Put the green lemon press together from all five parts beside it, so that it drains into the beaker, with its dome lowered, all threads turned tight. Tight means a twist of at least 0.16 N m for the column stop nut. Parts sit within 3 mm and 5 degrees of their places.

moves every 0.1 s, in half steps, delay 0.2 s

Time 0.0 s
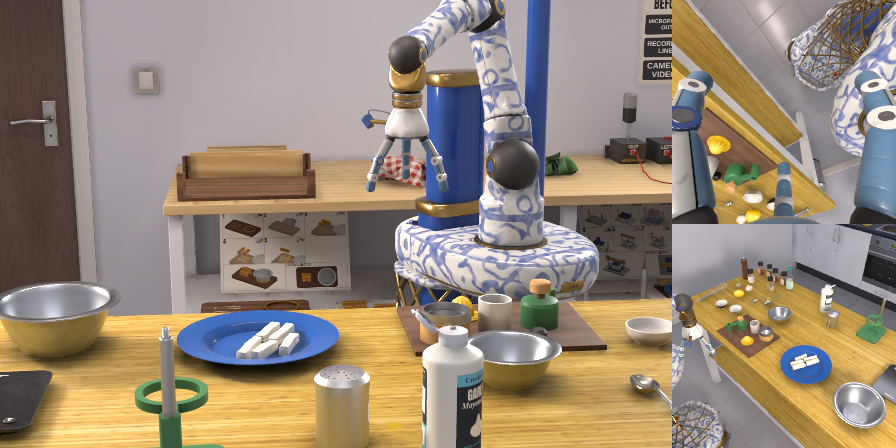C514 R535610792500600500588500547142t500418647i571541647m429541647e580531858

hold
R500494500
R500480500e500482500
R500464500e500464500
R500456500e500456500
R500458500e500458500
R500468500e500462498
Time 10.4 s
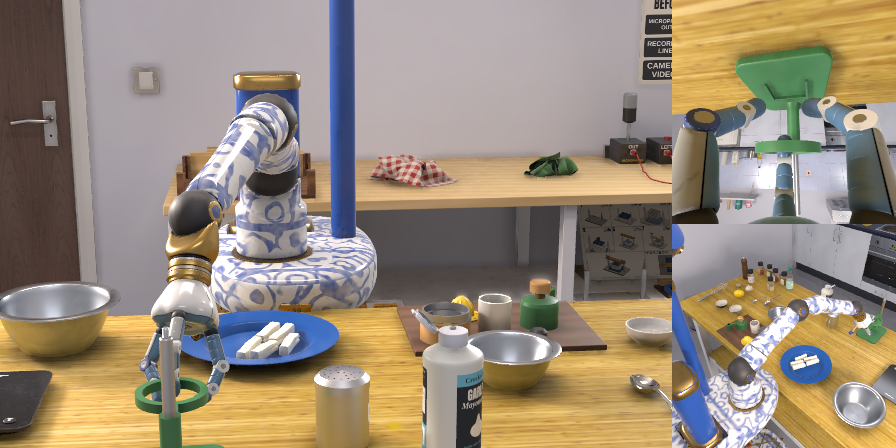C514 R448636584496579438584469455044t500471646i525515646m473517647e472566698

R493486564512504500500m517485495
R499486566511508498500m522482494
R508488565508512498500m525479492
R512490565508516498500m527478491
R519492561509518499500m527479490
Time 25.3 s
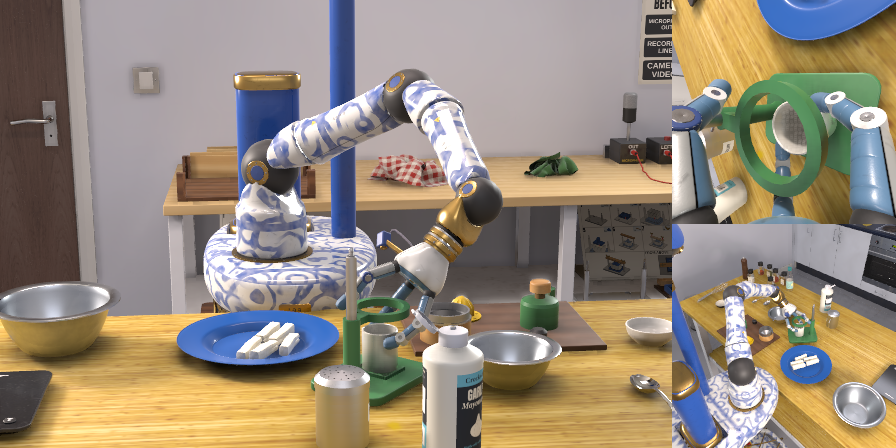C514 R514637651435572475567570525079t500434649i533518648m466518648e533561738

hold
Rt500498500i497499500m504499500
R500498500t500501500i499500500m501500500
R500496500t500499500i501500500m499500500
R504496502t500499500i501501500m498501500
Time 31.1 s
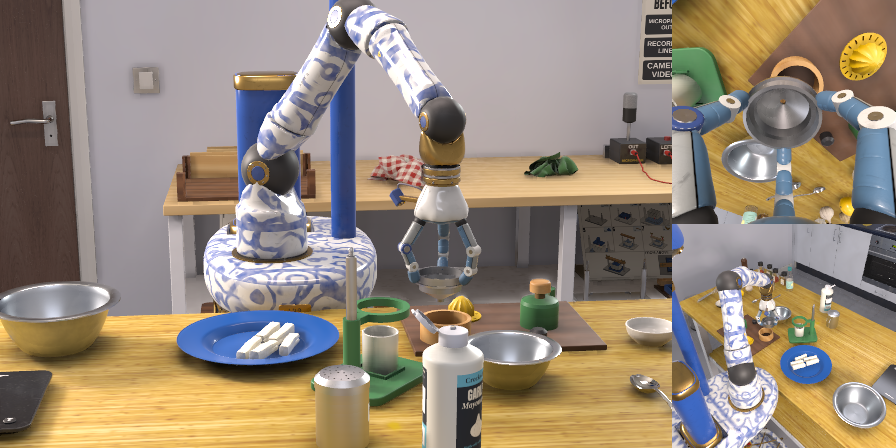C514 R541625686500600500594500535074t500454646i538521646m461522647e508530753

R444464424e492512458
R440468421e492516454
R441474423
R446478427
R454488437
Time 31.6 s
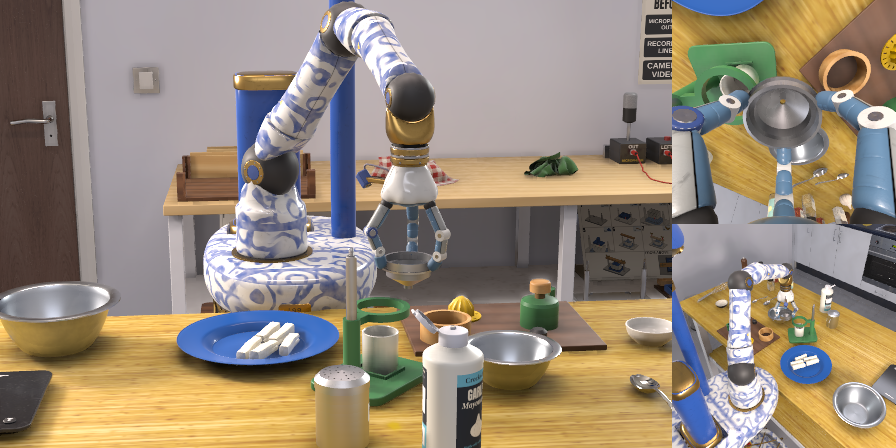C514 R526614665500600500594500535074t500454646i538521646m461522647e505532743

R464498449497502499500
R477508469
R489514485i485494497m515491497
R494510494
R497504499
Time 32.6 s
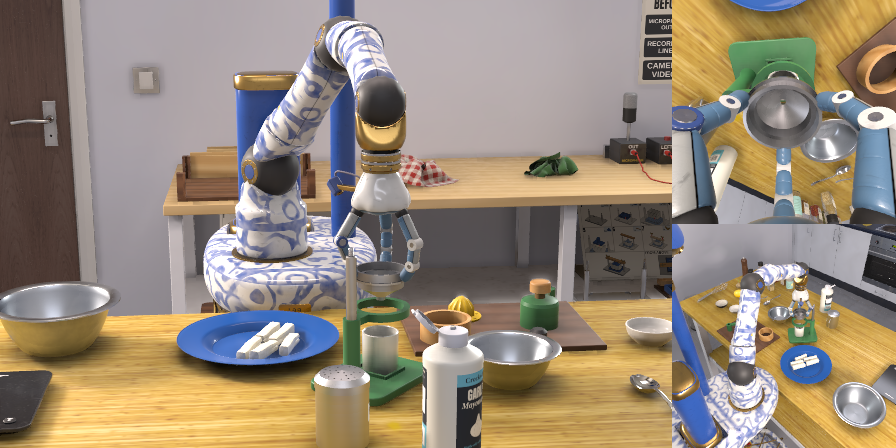C514 R516614652500600499594500535074t500454646i537522646m461522647e503538731

R499524503
R499520503
R500518500
R500516500
R500514500
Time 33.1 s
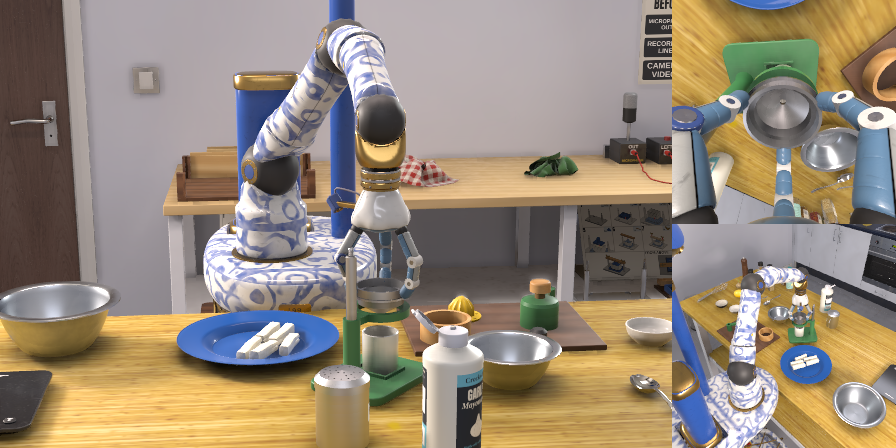C514 R516621652500600499594500535074t500454646i537522646m461522647e504539730

R500514500e508506498
R500514500e508506498
Re504504500
R498500501
hold
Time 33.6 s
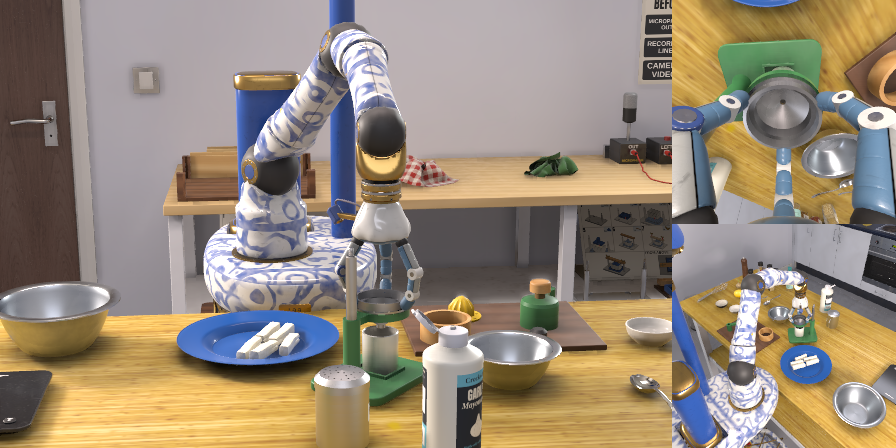C514 R516625652500600499593500536074t500454646i537522646m461522647e505540729

hold
Rt500505500i493496499m508496499
R500498500t500499500i500499500m501500500
R500496500i501500500m499500500
R500492500t500499500i501501500m499501500
R500478500t500498500i501502500m498501500
R501460502t500497500i502502500m498501500
R510446517t500493500i508504500m494504500
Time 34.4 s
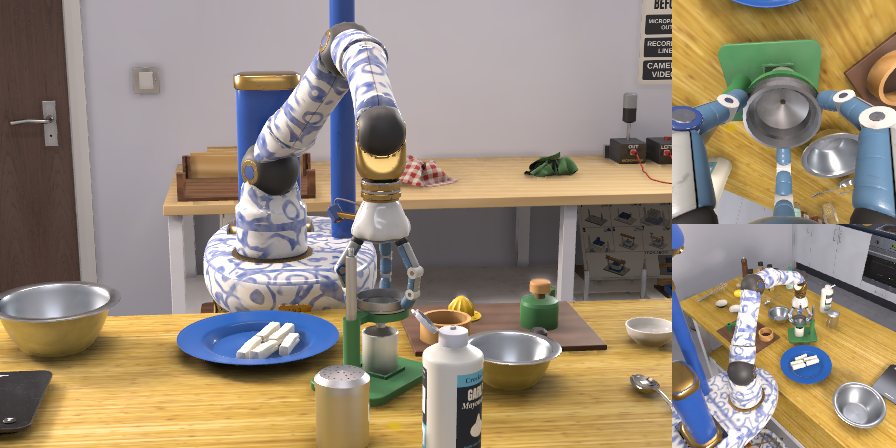C514 R516625652500600499593500535077t500452646i539522647m459523647e505540730

R521444536t500495500
R536472562
R546510580
R551528588e511476558
R551530588
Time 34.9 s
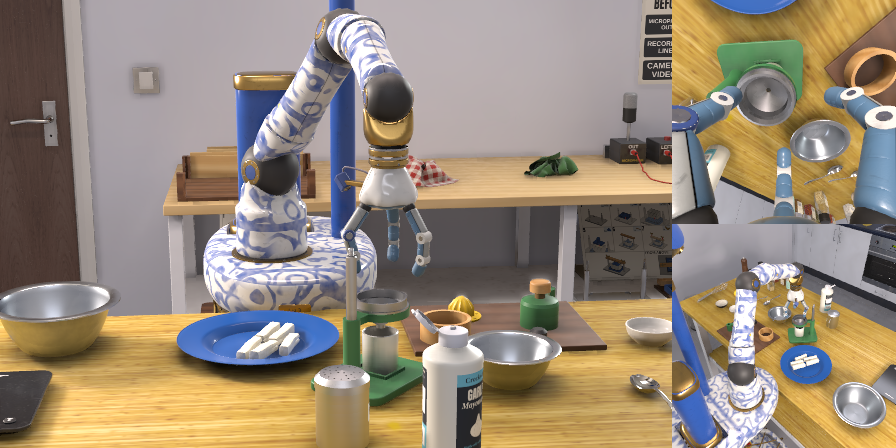C514 R519613657501600499594500535091t500446647i546526647m454527647e503534738

R551532588
R551532588
R551530588
R551530588
R550532586
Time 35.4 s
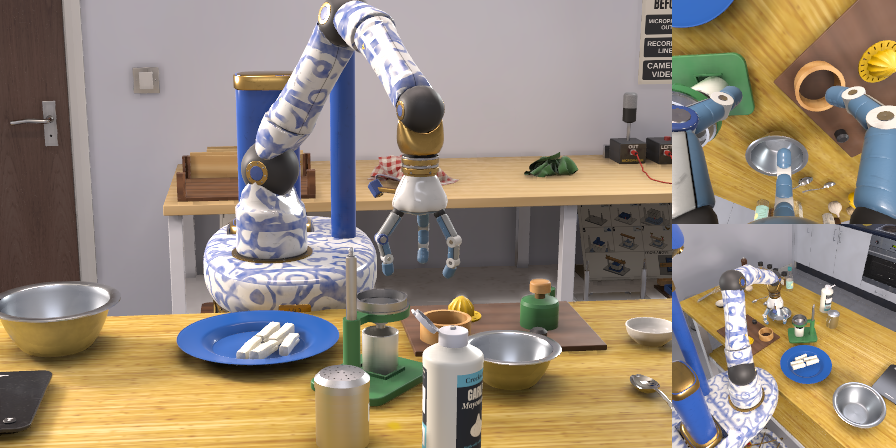C514 R533621681500600499594500535092t500446647i547527647m453527647e504528753

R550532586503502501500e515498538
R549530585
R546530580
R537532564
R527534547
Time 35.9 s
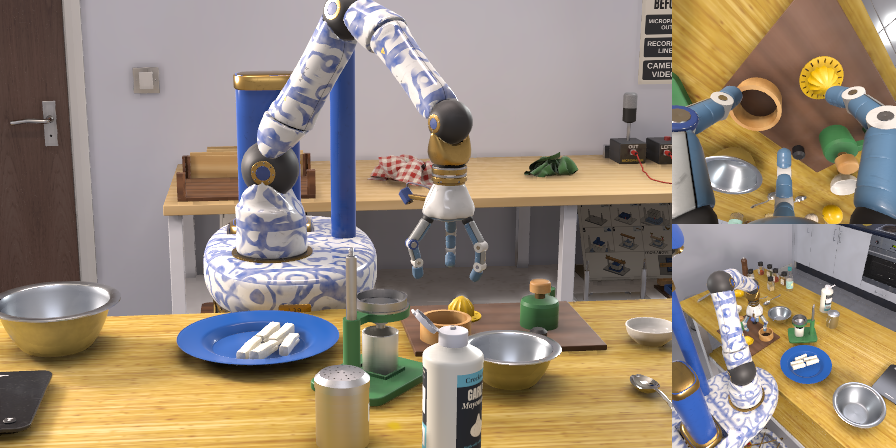C514 R548631707500600499594500535092t500446647i547527647m453527647e507526763

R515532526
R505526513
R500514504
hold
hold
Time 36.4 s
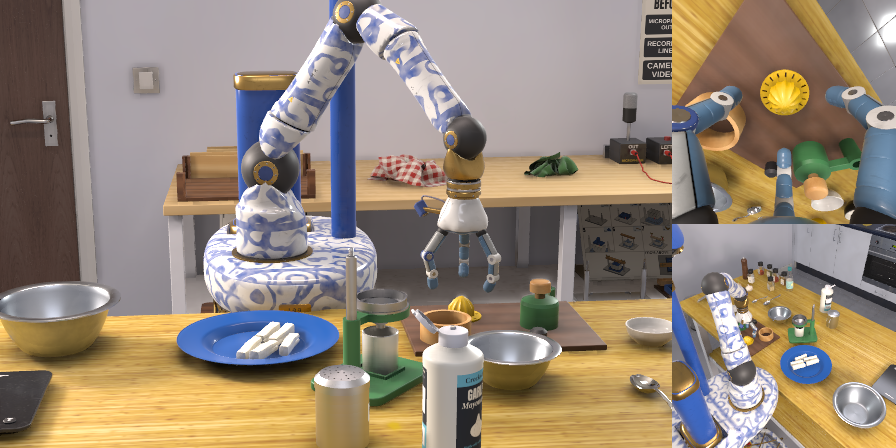C514 R555639718500600500594500535092t500446647i547527647m453527647e511528766

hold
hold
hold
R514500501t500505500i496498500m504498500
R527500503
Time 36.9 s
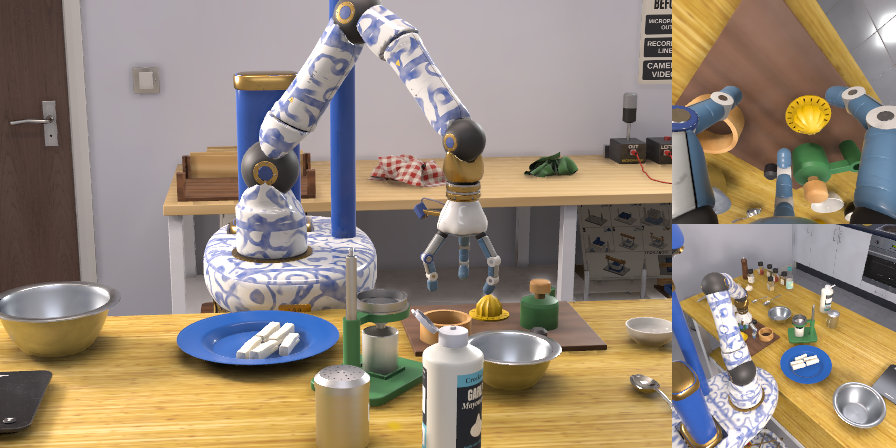C514 R555640718500600500594500535092t500446647i547527647m453527647e511528766

R534502503t500505500i496498500m504498500
R534500503t500504500i496498500m504497500
R528500505t500504500i495497500m504497500
R518500503t500502500i498499500m501499500
R510500501499498498500t500504500i496497500m504497500
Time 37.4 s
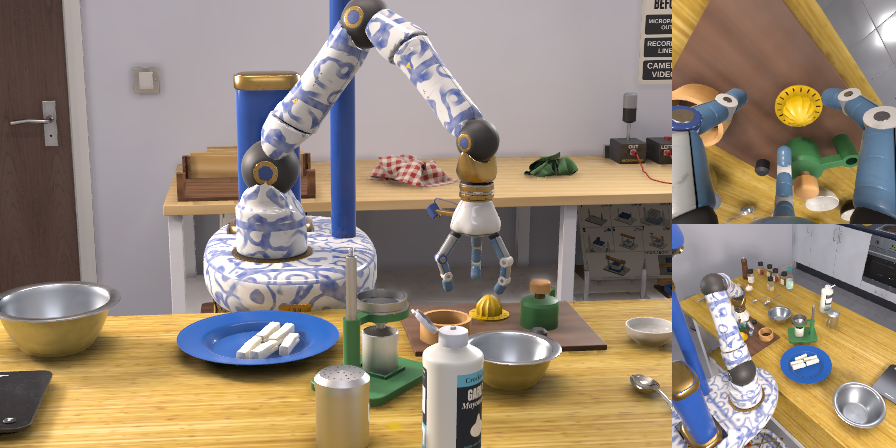C514 R561640719500600500594500535082t500451647i543525647m457525647e515531766

Rt500499500i501500500m500500499
Rt500499500
Rm499501500
R500500500500502500500t500503500i497499500m503499500
R503504501500510500500t500509500i492496500m508496500e508506507
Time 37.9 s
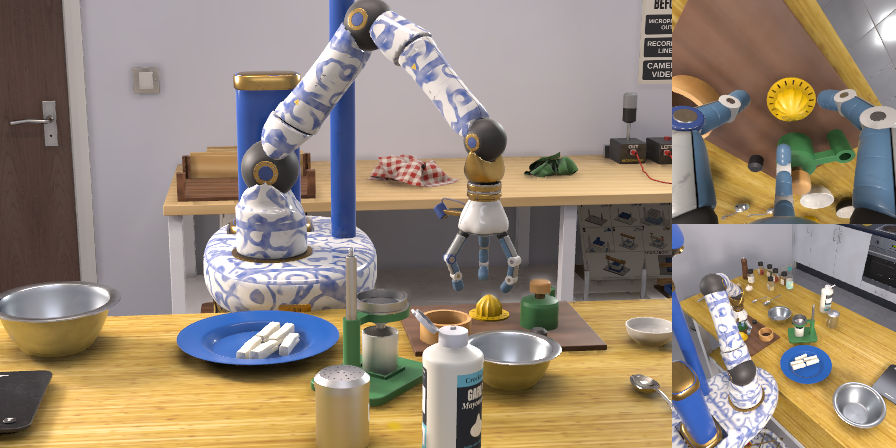C514 R564640719500600500593500536076t500454647i540523647m460523646e516531766

R505506501500520500500t500502500i497499500m503498500e514508508
R507508500500528500500t500506499i492495499m507495499
R510512501500532500500t500504500i497498500m503498500
R510512501500534500500t500503500i497498500
R510514501500534500500t500507499i492496499m508496499
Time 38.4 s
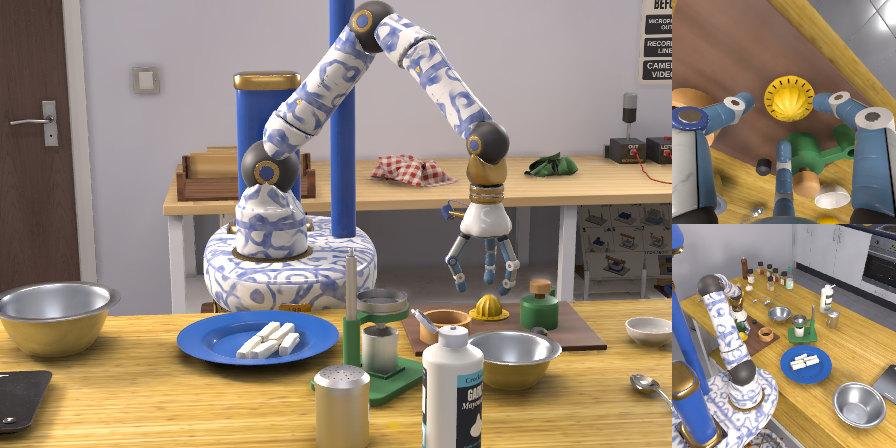C514 R565641720500600500597500523065t500459646i535520646m465520646e518533767

R506522503500524500500t500501500i499499500m501500500
R503532501500514500500t500505499i494496499m506497499
R500532500502508499500t500498501i503501501m497501501
R500526500
R500514500
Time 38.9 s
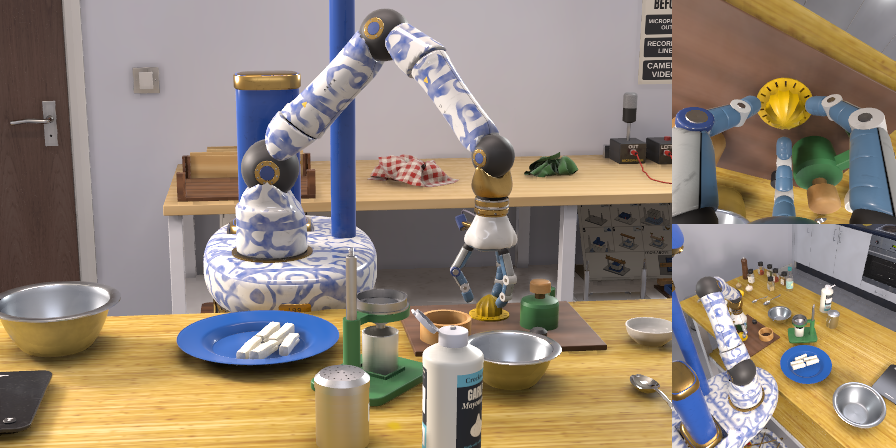C514 R567648720500600500600500497050t500466646i528516646m472517646e523536768

hold
hold
Rt500503500i497499500m503499500
Rt500505500i495498500m505498500
Rt500505500i495497500
Rt500505500i495497500m504497500
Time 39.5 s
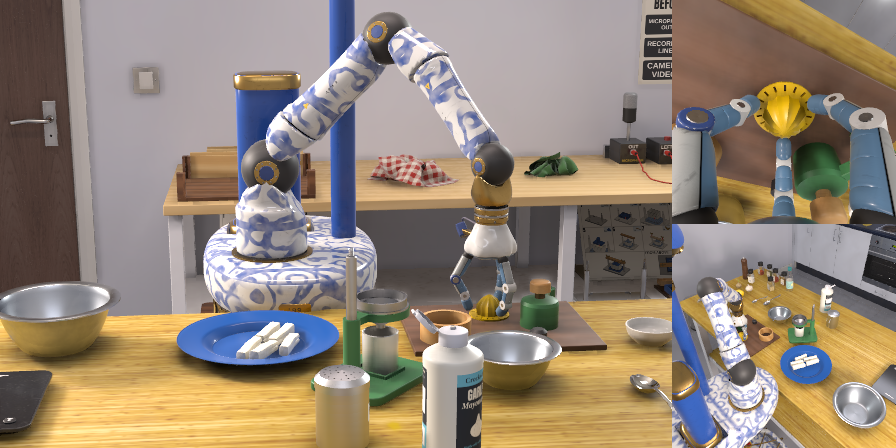C514 R568651720500600501600500497053t500465647i530517647m470517647e524538766

Rt500505500i495497500m504497500
Rt500505500i495497500m504497500
Rt500502499i497498499m502499499
Rt500505498i493496497m507497497
Rt500508497i489494495m511494496
Rt500509497i488493495m512494496
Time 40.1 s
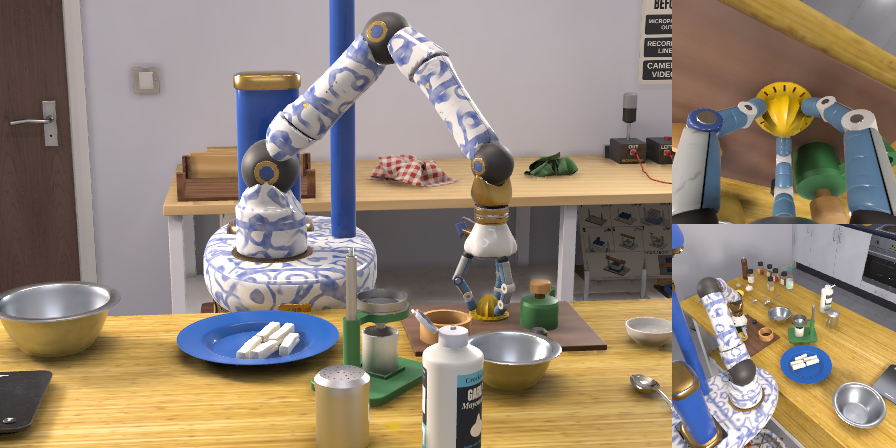C514 R568650720500600501600500497043t500471647i525514648m474515647e524538766

hold
Rm511494496
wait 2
R498478501e494492513
R497454499
R492434491
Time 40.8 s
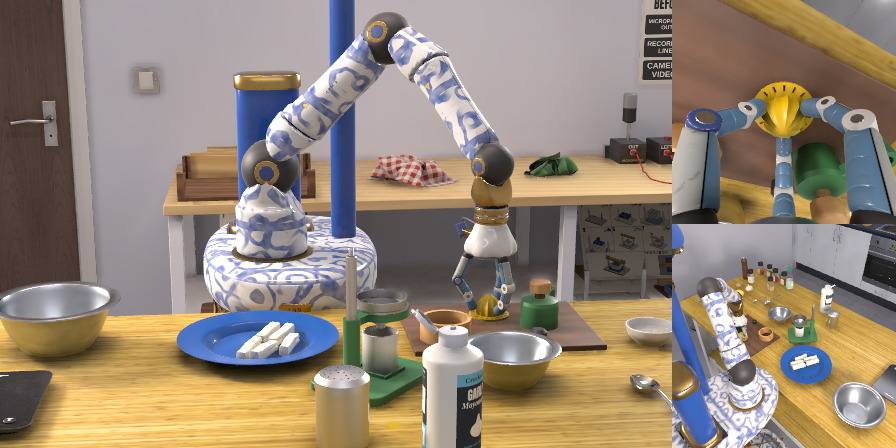C514 R568651720500600501600500497041t500471647i524514647m475514646e524538766

R482426473
R462438450
R448454431
R443464422
R440466421498500501500
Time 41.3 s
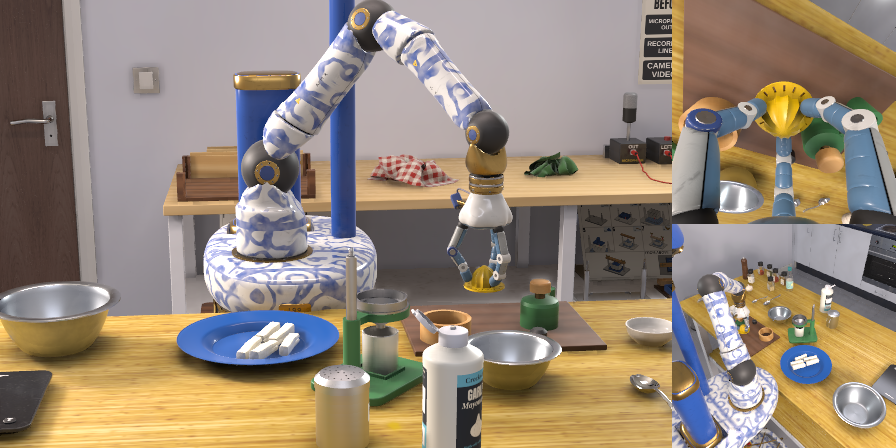C514 R563635714500600500600500497041t500471647i524514647m475514646e516532767

R438466421e486498471
R439466420
R440468421
R440468421
R439468420
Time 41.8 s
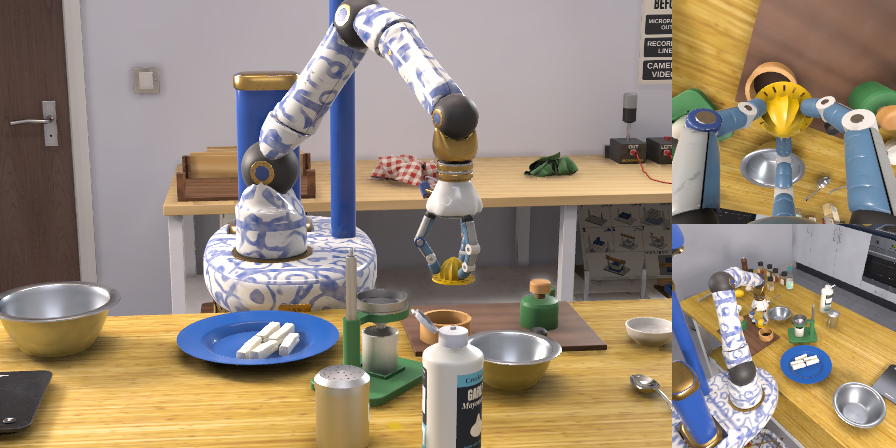C514 R547625693500600500600500497041t500471647i524514647m475514646e511530758

R439468420
R439468420
R440466421e493518453
R441468423e495520452
R446472427
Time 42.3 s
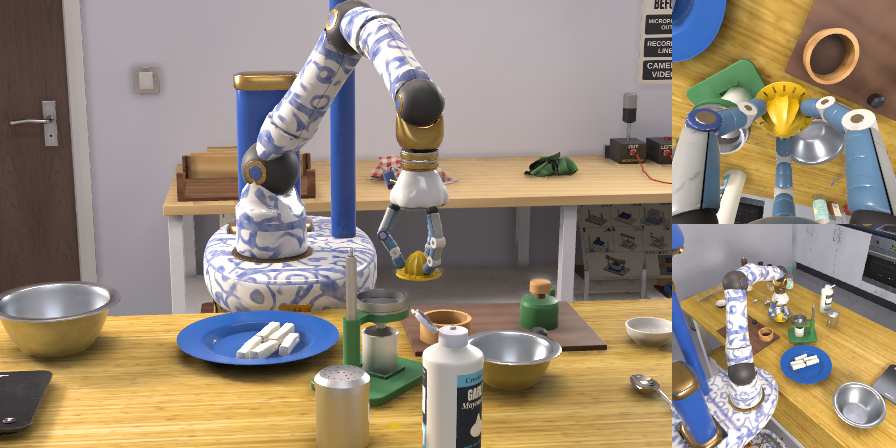C514 R532617673500600500600500497041t500471647i524514647m475514646e507532746

R453484439
R463496452
R478510474
R491518489
R498512497
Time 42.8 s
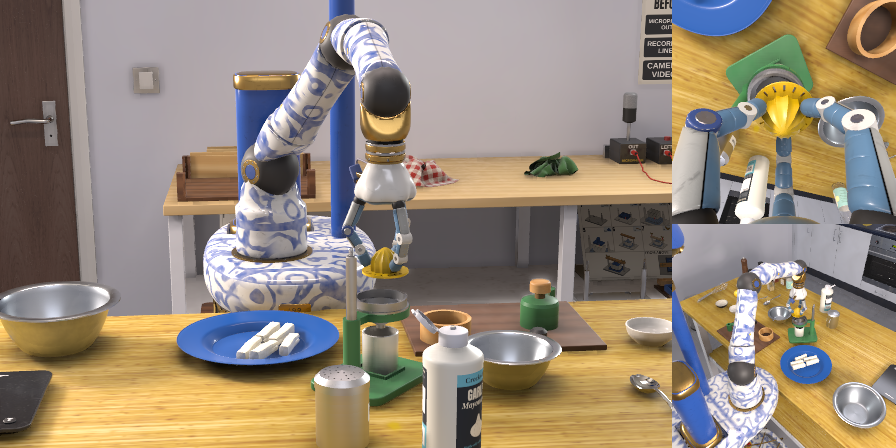C514 R517611653500600500600500497041t500471647i524514647m475514646e505538733

hold
hold
R501500502
R501502502
R500514500500498500500
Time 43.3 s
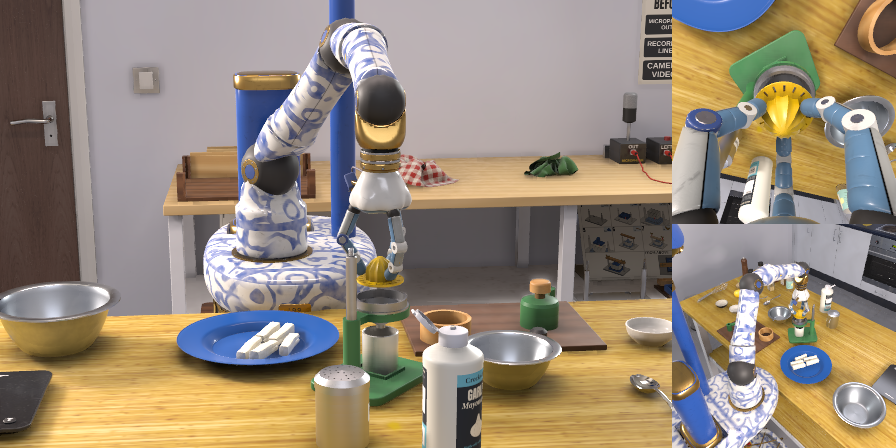C514 R516613652500600500600500497041t500471647i524514647m475514646e505539731

R500524500
R500526500
R498522501
R498518501
R500516500
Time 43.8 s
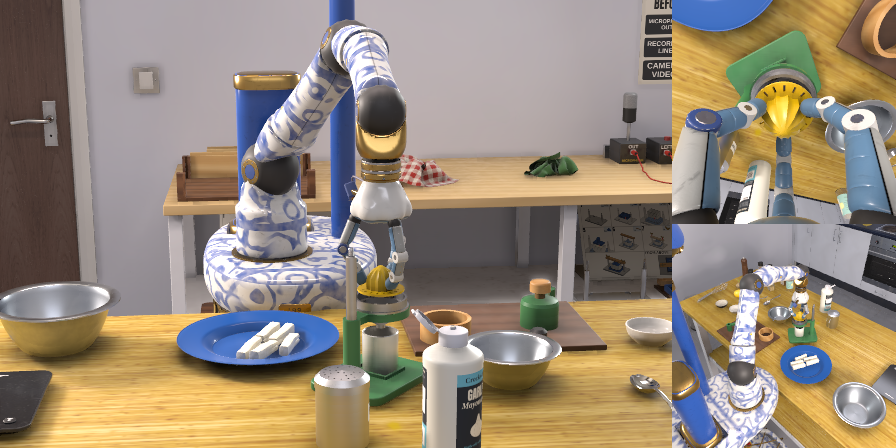C514 R516618652500600500600500498041t500471647i524514647m475514646e506539731

R500516500
R500514500
hold
hold
hold
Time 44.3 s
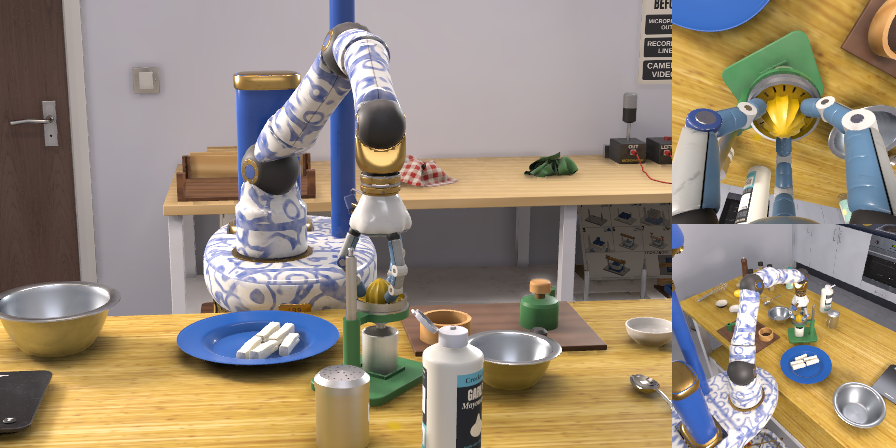C514 R516622652500600500600500497041t500471647i524514647m475514646e506540730

Rt500505498i494497498m505497498
Rt500501500i499500500m501500500
R501498502t500499500i501500500m499500500
R500494500t500498500i501501500m499501500
R500478500t500498500i502501500m498501500
R501458502t500497500i502501500m498501500e500492512
R514442513500496500500t500492500i508504500m493504500
R533438525500492500500t500489500i510506500m491506500
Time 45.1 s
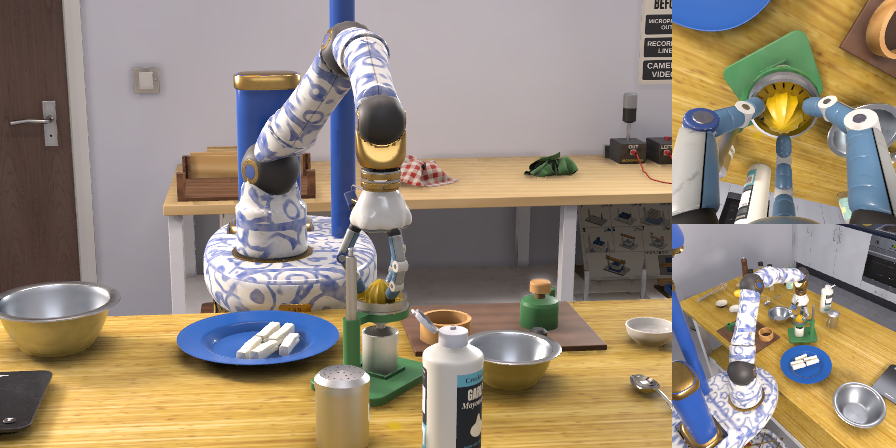C514 R516619652500600500600500497046t500469647i526515647m473515647e506540730

R556462541500488500500
R573494555500486500500
R583512563500484500500m498501500
R582516566501482502500
R582516566502482499500e526498536
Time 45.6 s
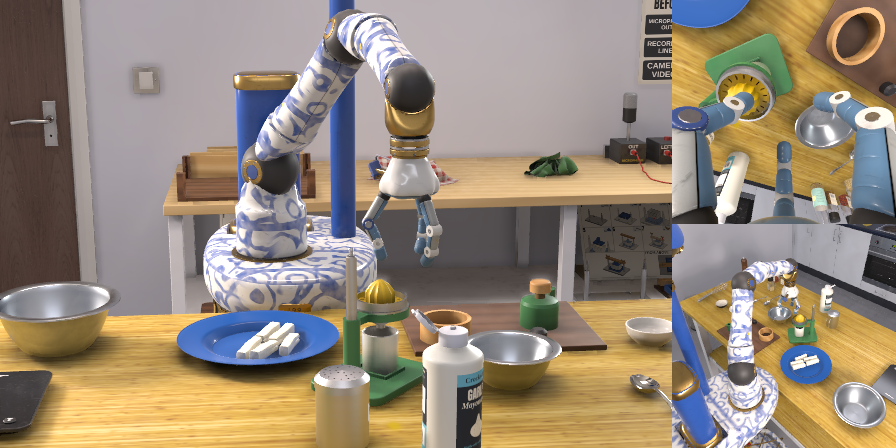C514 R527610660500600499600500506068t500458647i536521647m464521647e507535738

R583516563502484499500
R583516563500484500500
R584516565500484500500
R582516566502482499500
R583516563502482499500
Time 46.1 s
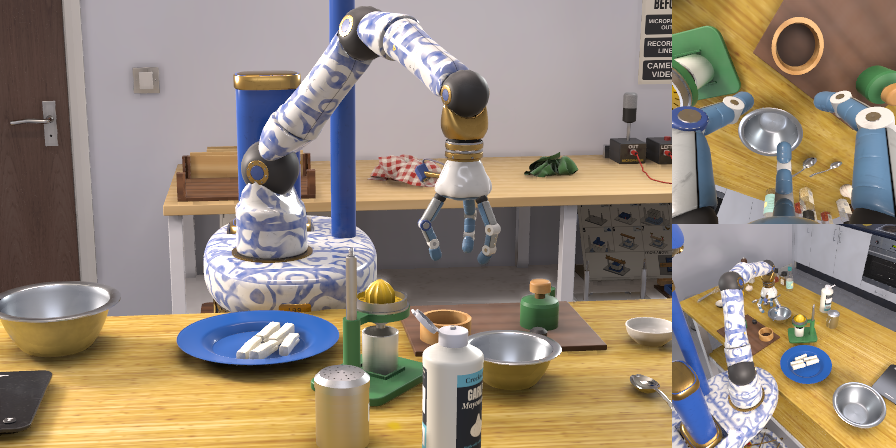C514 R552615679500600499597500523069t500458647i537521647m463521647e513534748

R583516563502484499500
R581518564500484500500e533520525
R580516562500484500500e535522524
R575516558502484499500e532522519
R562520547501486497500e527520514
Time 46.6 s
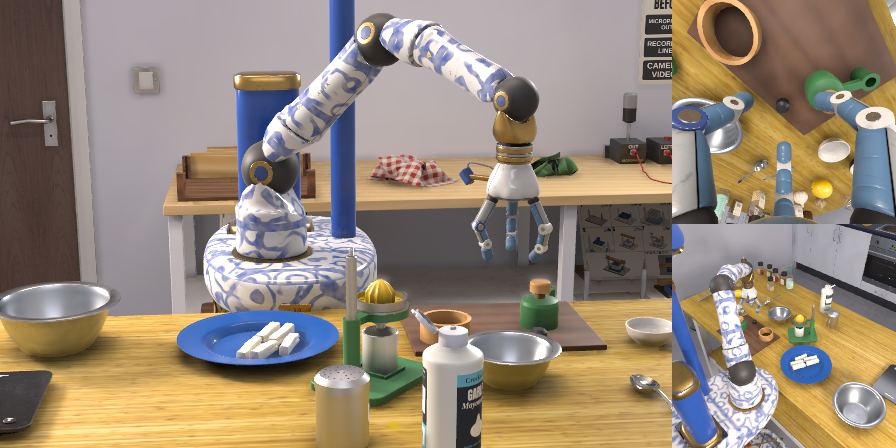C514 R574620697499600499592501538069t500458647i537521647m463521647e521538755

R546526536499490498500
R526528522
R509524508502498499500
R500514500
hold
